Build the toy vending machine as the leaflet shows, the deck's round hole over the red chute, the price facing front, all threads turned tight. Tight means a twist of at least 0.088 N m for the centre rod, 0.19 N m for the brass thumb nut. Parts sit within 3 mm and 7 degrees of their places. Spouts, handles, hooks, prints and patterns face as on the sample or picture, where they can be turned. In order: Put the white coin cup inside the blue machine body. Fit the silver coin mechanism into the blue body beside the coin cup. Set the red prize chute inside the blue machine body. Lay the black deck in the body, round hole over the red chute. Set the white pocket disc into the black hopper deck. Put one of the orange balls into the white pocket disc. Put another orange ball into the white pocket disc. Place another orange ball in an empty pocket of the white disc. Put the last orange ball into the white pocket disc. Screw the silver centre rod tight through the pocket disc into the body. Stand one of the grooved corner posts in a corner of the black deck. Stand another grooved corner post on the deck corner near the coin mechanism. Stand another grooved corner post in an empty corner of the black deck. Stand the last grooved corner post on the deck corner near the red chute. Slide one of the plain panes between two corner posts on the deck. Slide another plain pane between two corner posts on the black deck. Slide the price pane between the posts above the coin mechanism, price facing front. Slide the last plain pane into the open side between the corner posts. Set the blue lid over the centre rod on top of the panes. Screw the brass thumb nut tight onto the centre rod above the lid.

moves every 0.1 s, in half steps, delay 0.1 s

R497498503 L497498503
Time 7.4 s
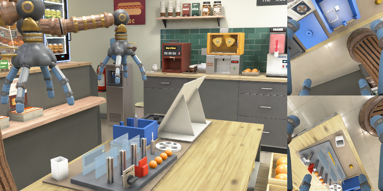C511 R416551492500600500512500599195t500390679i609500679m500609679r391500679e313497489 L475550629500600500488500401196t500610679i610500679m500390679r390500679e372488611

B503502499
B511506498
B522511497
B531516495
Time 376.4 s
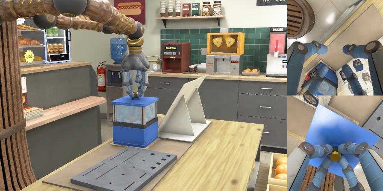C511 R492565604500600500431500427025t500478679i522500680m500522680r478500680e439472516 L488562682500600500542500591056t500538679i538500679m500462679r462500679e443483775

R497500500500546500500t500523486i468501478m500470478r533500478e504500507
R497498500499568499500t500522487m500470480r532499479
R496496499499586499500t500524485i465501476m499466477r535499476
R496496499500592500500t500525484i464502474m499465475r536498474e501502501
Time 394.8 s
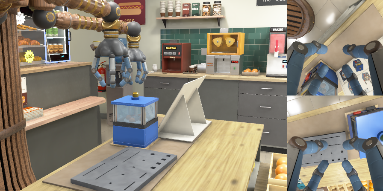C511 R469548569500600500599500512055t500463679i537500679m500538679r463500678e408462485 L488562681500600500542500591056t500538679i538500679m500462679r462500679e443483775

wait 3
R499498501
hold
hold
R497500500
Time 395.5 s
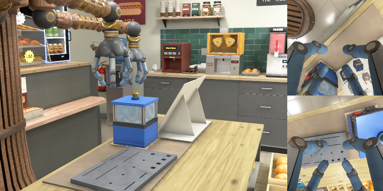C511 R469548569500600500599500512055t500463679i537500679m500538679r463500678e408462486 L488562681500600500542500591056t500538679i538500679m500462679r462500679e443483775

hold
hold
hold
hold
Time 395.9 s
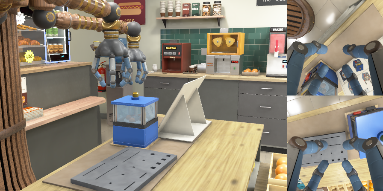C511 R469548569500600500599500512055t500463679i537500679m500538679r463500678e408462485 L488562681500600500542500591056t500538679i538500679m500462679r462500679e443483775

hold
hold
hold
hold
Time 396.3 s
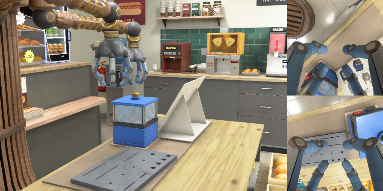C511 R469548569500600500599500512055t500463679i537500679m500538679r463500678e408462485 L488562681500600500542500591056t500538679i538500679m500462679r462500679e443483775

done
